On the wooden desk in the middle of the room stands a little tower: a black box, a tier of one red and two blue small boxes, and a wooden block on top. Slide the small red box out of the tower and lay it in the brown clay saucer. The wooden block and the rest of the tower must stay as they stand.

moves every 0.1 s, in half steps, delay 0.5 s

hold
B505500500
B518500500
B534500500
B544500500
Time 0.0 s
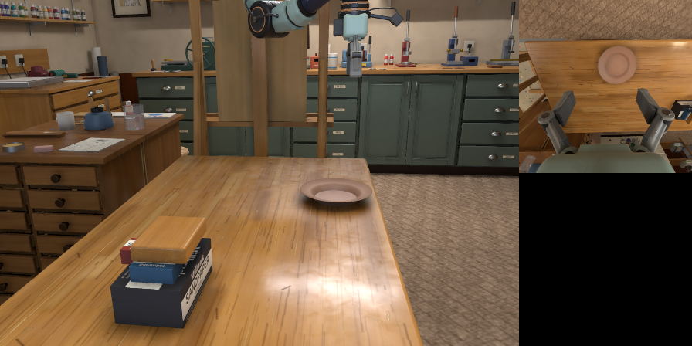C518 R554525509502600498488498401096e508491567

B546500501
B541500501
B529500500
hold
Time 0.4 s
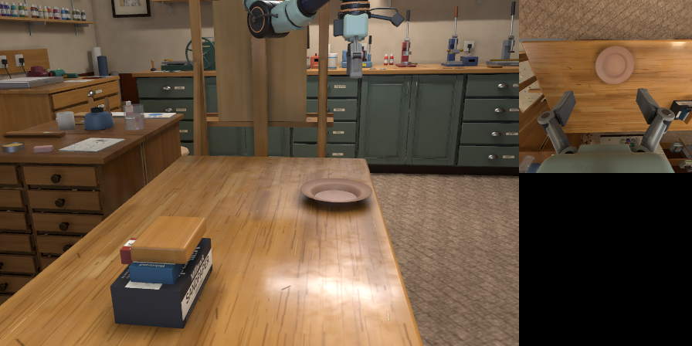C518 R554525504502600498488498401096e507491564

hold
hold
hold
hold
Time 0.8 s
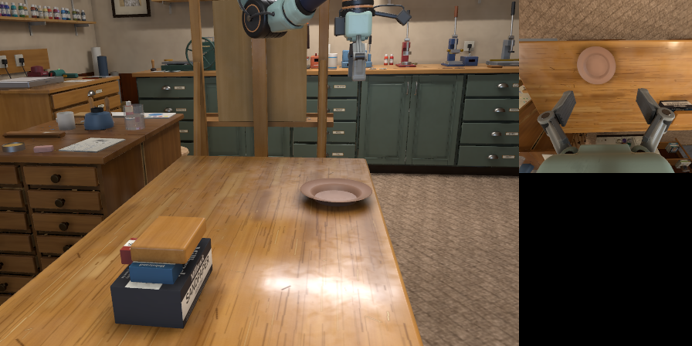C518 R551525485502600498488498401096e505491545

hold
hold
R481506490496500501470
R460512476492500501500
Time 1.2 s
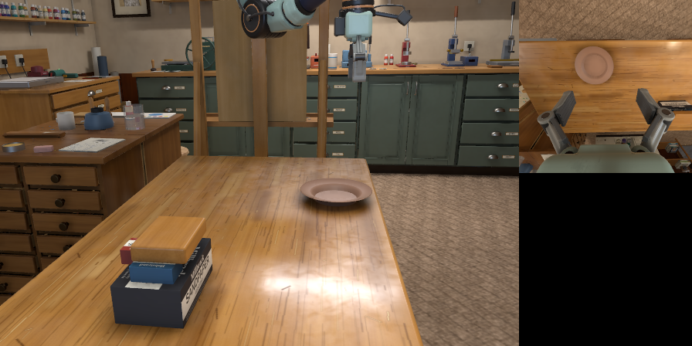C518 R551525484502600498488498401096e504491542

R438518462488500502500
R422524453486502503500
R414526448484502503500
R411526444482500502500
R411526444482500502500
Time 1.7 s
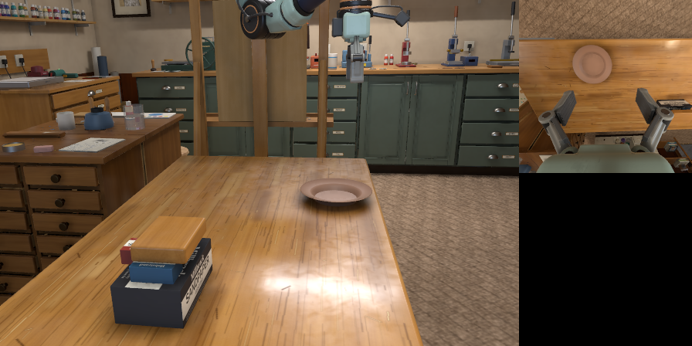C518 R548526483501600496488496401091e503491542

R411526444482502504500
R409528445482502504500
R409528445480502503500
R411526446480500503500
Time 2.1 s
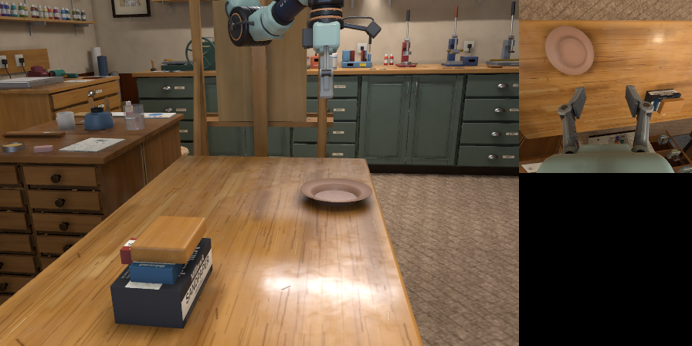C518 R531531472500599485488485402066e495496543

R411526444480500505500
R411526444482502504500
R411526444482502502500
R411524444480500503500
